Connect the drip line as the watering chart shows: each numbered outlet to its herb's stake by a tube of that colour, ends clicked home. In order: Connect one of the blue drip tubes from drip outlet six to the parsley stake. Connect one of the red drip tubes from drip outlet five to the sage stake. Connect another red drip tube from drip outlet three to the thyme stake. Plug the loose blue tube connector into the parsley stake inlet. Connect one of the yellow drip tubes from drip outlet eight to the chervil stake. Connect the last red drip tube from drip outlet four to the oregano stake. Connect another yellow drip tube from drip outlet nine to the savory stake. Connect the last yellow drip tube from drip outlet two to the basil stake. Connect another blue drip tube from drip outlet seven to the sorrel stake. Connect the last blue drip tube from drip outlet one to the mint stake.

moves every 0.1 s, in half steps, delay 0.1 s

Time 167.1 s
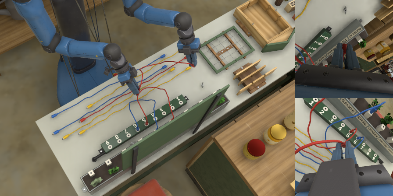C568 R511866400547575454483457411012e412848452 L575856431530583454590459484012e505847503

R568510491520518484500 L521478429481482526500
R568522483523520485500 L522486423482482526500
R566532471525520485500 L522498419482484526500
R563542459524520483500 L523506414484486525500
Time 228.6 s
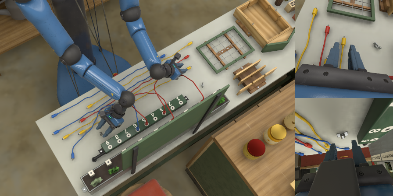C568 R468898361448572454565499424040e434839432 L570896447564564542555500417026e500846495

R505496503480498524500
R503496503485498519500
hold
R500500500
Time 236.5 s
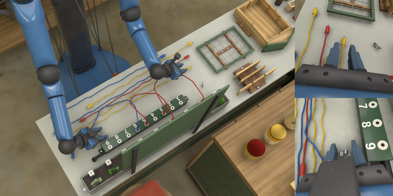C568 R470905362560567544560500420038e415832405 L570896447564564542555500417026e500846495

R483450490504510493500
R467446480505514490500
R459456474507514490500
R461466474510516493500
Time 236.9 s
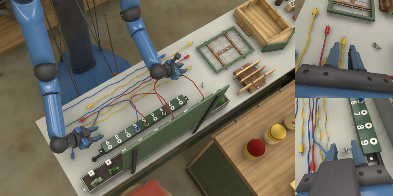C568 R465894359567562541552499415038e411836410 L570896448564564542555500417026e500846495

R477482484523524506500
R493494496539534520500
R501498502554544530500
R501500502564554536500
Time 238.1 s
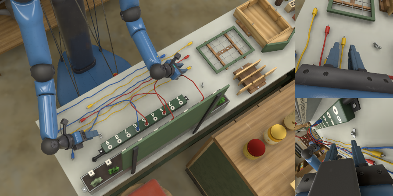C568 R461891356571559539436577498038e408836410 L570896447564564542555500417026e500846495

R498500501574560539500
R500500500571558538500
R500500500566554535500
R500498500559550533500
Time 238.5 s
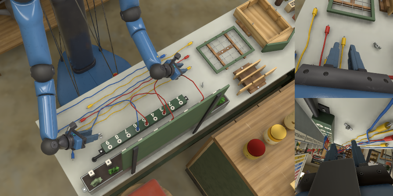C568 R461891356571558539433539563038e408835409 L570896447564564542555500417026e500846495

R500498500550542529500
R500500500539532520500
R500502500524516504500
R500504500514504490500
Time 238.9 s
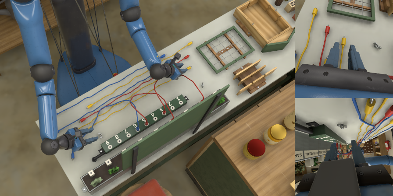C568 R461891356572557539451501587038e408835409 L570896448564564542555500417026e500846495

R500502500510502483500
R498502501508500483500
R498502501505500490500
hold
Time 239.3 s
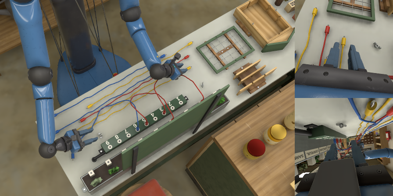C568 R461892356578546543452500588038e407832404 L570896447564564542555500417026e500846495

hold
hold
hold
hold
R500502500 L500498500
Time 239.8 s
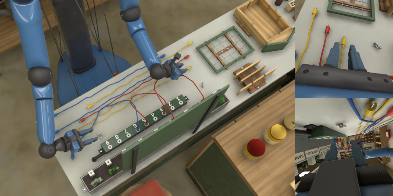C568 R461892356578546543452500588038e407831403 L570896448564564542555500417026e500846495

R500510500e499510498 Le499512502
R500518500e500522500 Le499524502
R500524500e500530500 Le499530502
R500526500e500528500 Le499528502
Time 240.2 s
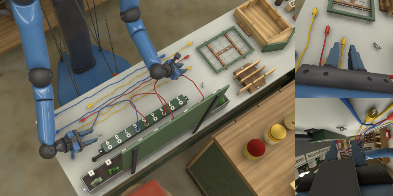C568 R461895356578546543452500588038e407834403 L570895448564564542555500417026e500848495

R500520500e500522500 L500500500e498522501
R500512500e500512500 Le500512500
hold
hold
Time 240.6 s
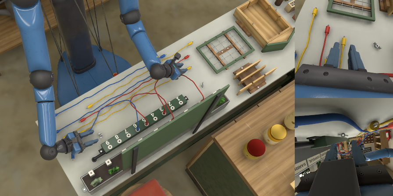C568 R461899356578545543452500588038e407838403 L570896447564564542555500417026e500853496

hold
hold
R513502509
R528506517499502498500
R530518518
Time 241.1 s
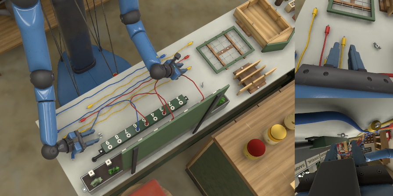C568 R463899357578545543452500588038e407839404 L570896447564564542555500417026e500853495

R523526514
R512524507
R502518501
hold
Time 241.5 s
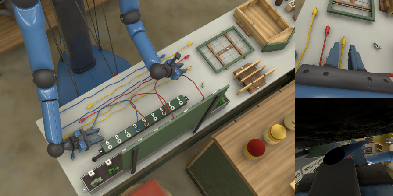C568 R467904360579545542453500588038e409839404 L570896448564564542555500417026e500853495

R500502500
R500502500500500500497
R500502500500500500496
hold
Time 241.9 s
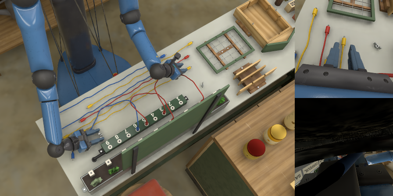C568 R467905360579545542453500588038e409838403 L570895448564564542555500417026e500853495

R499502498498502501497
hold
R501502498500500500497
hold
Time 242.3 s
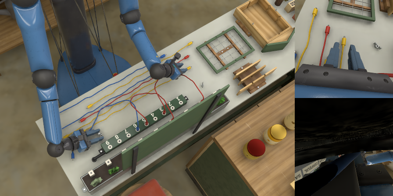C568 R467905360579545542453500588030e409838403 L570895448564564542555500417026e500853495

R502502499498500501497
hold
R500502500
R500502500500500500496
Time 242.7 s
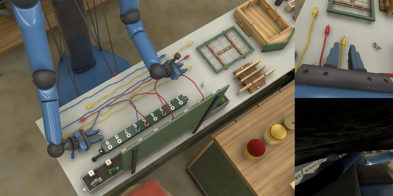C568 R467905360579545542453500588029e409838403 L570896448564564542555500417026e500853495

R500502500500500500508
hold
hold
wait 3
R500482500495494505500
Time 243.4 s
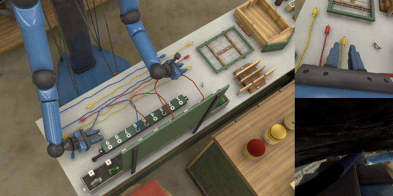C568 R467905360579545542453500588029e409838403 L570896448564564542555500417026e500853495

R502460499493486512500
R510446499490480515500
R515444500487478514500
R514458498484476515500
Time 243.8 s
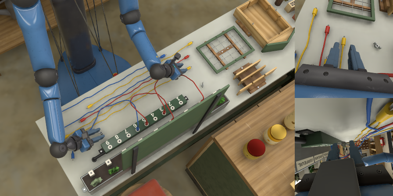C568 R468896359569555547443501582029e411840406 L570896447564564542555500417026e500853495

R513474496481476514500
R513482496479474514500
R513484496479474514500
R515484496479476512500
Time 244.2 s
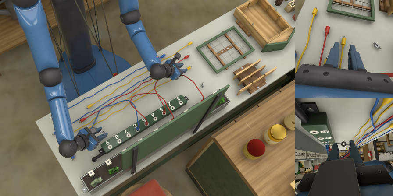C568 R471890358553569550428505569029e416839405 L570896447564564542555500417026e500853495

R516486498479476512500
R518484499479476514500
R520484496477476515500
R519486494477476515500
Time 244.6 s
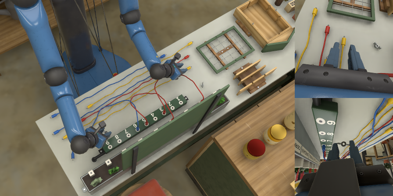C568 R475887358536582545416507554029e422837405 L570896447564564542555500417026e500853495

R518486497479476514500
R518486497479474512500
R520488496479474512500
R522490496479476514500
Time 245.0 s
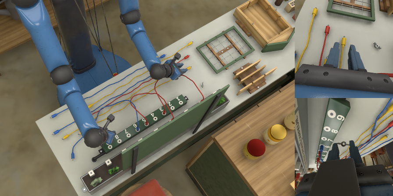C568 R479884357519592536406506535029e428835405 L570896447564564542555500417026e500853495

R520492496477476515500
R522494496476476509500
R524496495476476503500
R522498496477474498500
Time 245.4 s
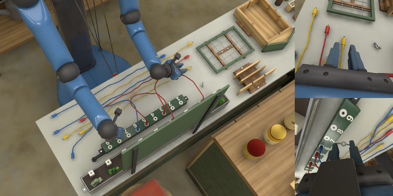C568 R484882356505598521401502516029e434834408 L570896447564564542555500417026e500853495

R522500496476474496500
R523502493476474496500
R525504493476474496500
R526506495476474495500
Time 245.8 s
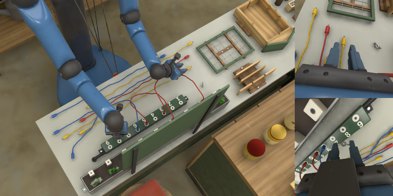C568 R489882354505600504400505495029e436836412 L570896447564564542555500417026e500853495

R525506493476474495500
R525506493476474496500
R523508493476476496500
R524508495476476495500
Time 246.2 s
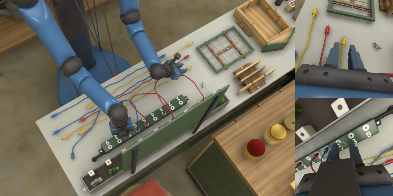C568 R495884353509599487404505474029e436839418 L570896447564564542555500417026e500853495

R522508496476474495500
R519508494476474496500
R517514495476474496500
R521530492479476493500
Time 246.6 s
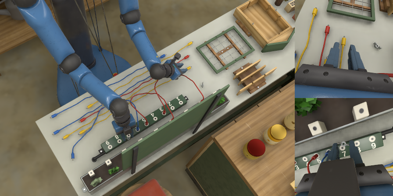C568 R500886351516594471411502455029e434843423 L570896447564564542555500417026e500853495

R524544491485480492500
R519546493490482493500
R511540495492486494500
R503524497495492495500
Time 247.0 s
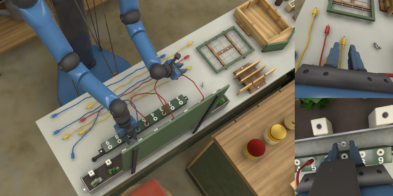C568 R504895350526590465419500441029e432845426 L570896447564564542555500417026e500853495

hold
hold
hold
R504510499503502503509
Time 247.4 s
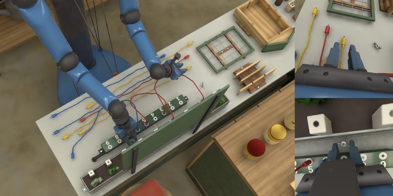C568 R504897349528589464420500440029e431845427 L570896448564564542555500417026e500853495

R505522496506502507500
R505526495505500505500
R503528497505500503500
R500524500
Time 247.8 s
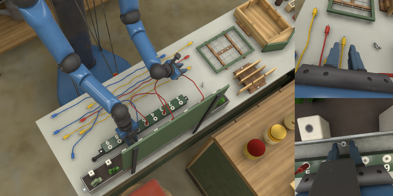C568 R505902349525591467420500440029e433844424 L570896447564564542555500417026e500853495

R498518501
R498514501
R500508500
hold
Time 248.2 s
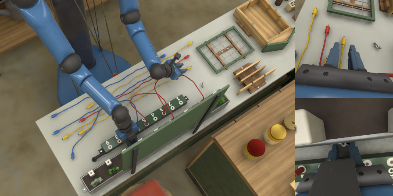C568 R505906348525591467420500440029e434843423 L570896448564564542555500417026e500853495

hold
hold
R499500502498500499500
R499500502495500497500
R499500502495498497500
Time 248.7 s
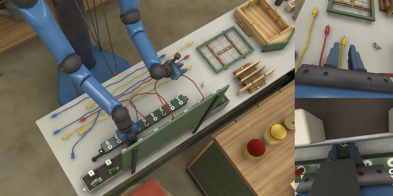C568 R506906348525591467420500441029e434843424 L570896447564564542555500417026e500853495

hold
hold
R499502502501500502510
R499502502501500502507
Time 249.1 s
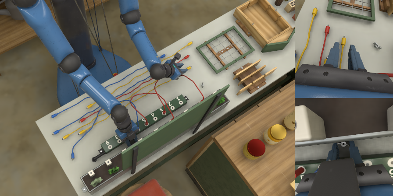C568 R506906348527590465420500440029e433844425 L570896447564564542555500417026e500853495

hold
hold
hold
hold
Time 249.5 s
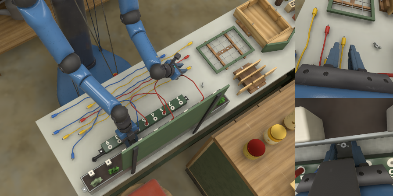C568 R506906348526590465420500441036e433843424 L570896447564564542555500417026e500853495

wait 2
R499498504 L500500500
R499490504e497492503 Le500490500
R499480504e499480502 Le499478498
R499470502e498472501 Le501470498
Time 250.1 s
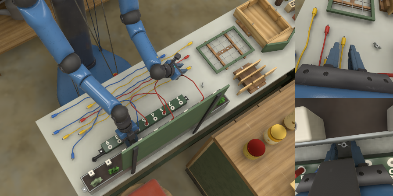C568 R506905348526590465420500441036e433843424 L570896447564564542555500417026e500852495

R500472500e500472500 Le501472498
R499478498e500478500 Le499478498
R499486498e498488501 L500500500
hold
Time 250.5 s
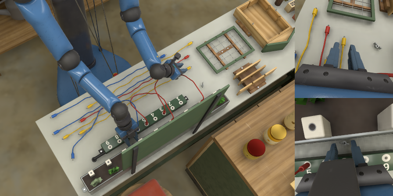C568 R505900349526590465420500440036e433837425 L570896448564564542555500417026e500846495

hold
hold
hold
R495476505500498500500
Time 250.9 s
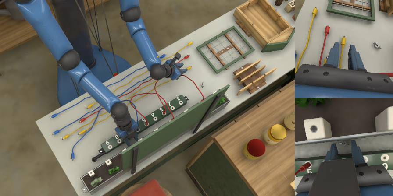C568 R505899349526590465420500440036e433837425 L570896447564564542555500417026e500846495

R488456510501494502500
R474454510502484508500
R460458507504474515500
R455462504505470517500
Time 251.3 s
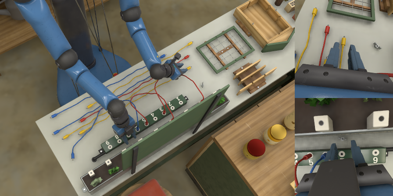C568 R501891350525591468426497433036e431838426 L570896447564564542555500417026e500846495

R455468503507468519490
R454476501507468519500
R456480498506468519500
R458484498506468519500
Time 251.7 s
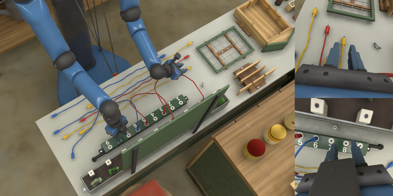C568 R491884351519596478445492417036e428838424 L570896447564564542555500417026e500846495

R459486495505468517500
R459490493505468517500
R459494495506468519500
R459496493506468519500
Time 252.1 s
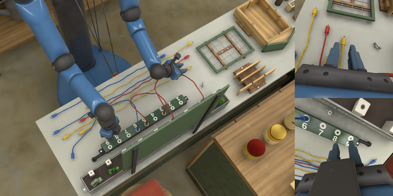C568 R482881350510598485469489406026e428837421 L570896447564564542555500417026e500846495

R460496491506468519500
R462496492506470519500
R460496493505470517500
R460498493505468517500
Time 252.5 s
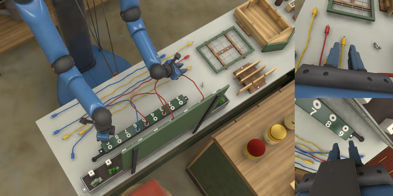C568 R473881348499600490494490401026e428836418 L570896447564564542555500417026e500846495

R460498493506468519500
R460496493506470519500
R462496490505468517500
R464498492502468516500
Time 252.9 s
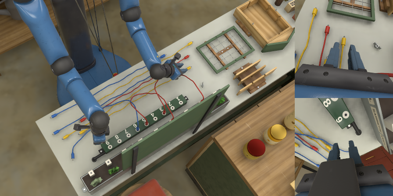C568 R464880346487599493520496402026e428835416 L570896447564564542555500417026e500846495

R465500493498468515500
R467502493491468513500
R469504494487468512500
R470506496484468511500
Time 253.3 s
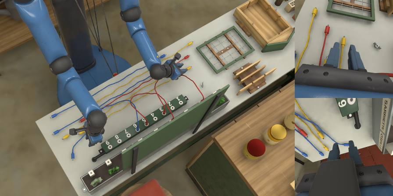C568 R456881344479597485544496410026e426837418 L570896447564564542555500417026e500846495

R472506496484468509500
R474508497484468509500
R474510497484468511500
R476512496484468511500
